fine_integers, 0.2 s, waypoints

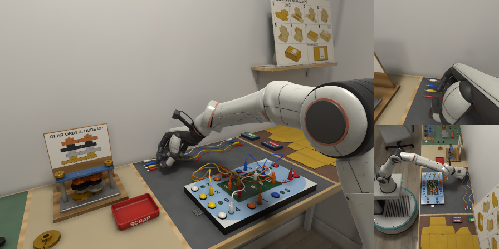R 800 56 19, 9 55 -83, 99 -16 1, 8, tips 24 46 155, 25 87 157, 9 62 105, -14 57 94, -30 55 85. Base. Camera 90 313 419, 84 -44 -31, -48 -88 -3
80013,5579,1902,-20470,-17550,-6281,750,2408,4577,15490,2518,8740,15668,925,6174,10507,-1397,5699,9405,-3018,5521,8485,0,0,0

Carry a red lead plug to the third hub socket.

80009,5632,1620,-20419,-17398,-6415,771,2406,4557,15493,2511,8753,15674,922,6174,10517,-1414,5669,9370,-2978,5512,8481,-11,13,2
